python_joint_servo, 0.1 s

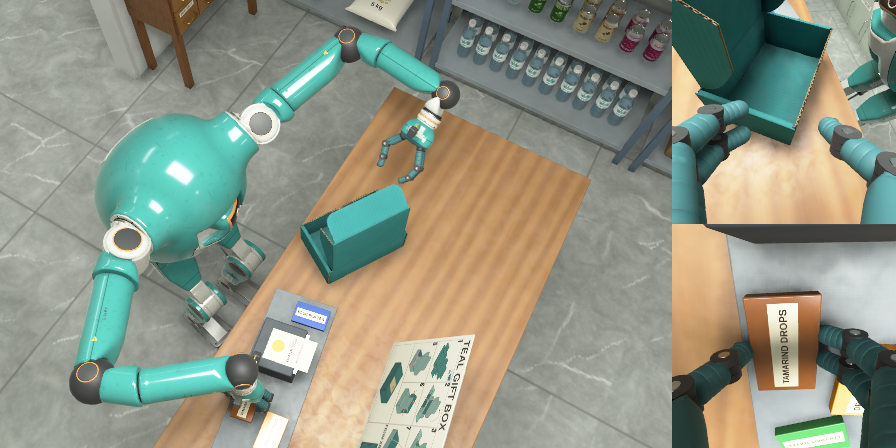R joints 109 83 -73 106 98 -92 26, 503 -304 35, 1 -7 -100, 93 37 -2, 51, tips 0 -34 145, 12 34 146, -12 34 147. L joints 86 109 -58 86 159 -92 1, 434 370 159, -5 -79 -61, -100 7 0, 56, tips 0 37 146, 12 -36 147, -12 -36 147. Torso joints 382. Base. Camera 803 -440 1572, -25 37 -89, 79 61 4
right.servo_j([1.910, 1.457, -1.283, 1.842, 1.715, -1.612, 0.454])
right.gripper.move(0.051)
right.move_thumb(0.000, -0.034, 0.145)
right.move_index(0.012, 0.034, 0.146)
right.move_middle(-0.012, 0.034, 0.147)
left.servo_j([1.503, 1.902, -1.016, 1.506, 2.767, -1.600, 0.013])
left.gripper.move(0.056)
left.move_thumb(0.000, 0.037, 0.146)
left.move_index(0.012, -0.036, 0.147)
left.move_middle(-0.012, -0.036, 0.147)
torso.move(0.382)
base.move(0.000, 0.000, 0.000)

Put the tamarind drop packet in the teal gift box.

right.servo_j([1.980, 1.461, -1.298, 1.818, 1.754, -1.655, 0.440])
right.gripper.move(0.036)
right.move_thumb(0.000, -0.025, 0.144)
right.move_index(0.012, 0.027, 0.145)
right.move_middle(-0.012, 0.027, 0.146)
left.move_index(0.012, -0.037, 0.147)
